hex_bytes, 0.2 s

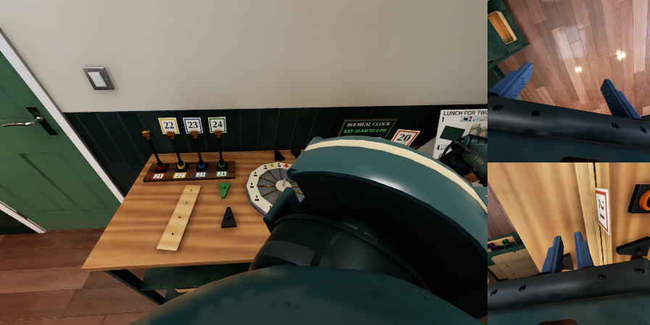R 616 463 366, -1 100 1, -3 -1 100, 19. L -473 285 -277, -1 100 0, -50 0 -86, 110. Base. Head -53 40. Camera 570, 0 64 77, 100 0 0

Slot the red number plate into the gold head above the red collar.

85993381781B8027E5D3B800800800800800800000800800800800800
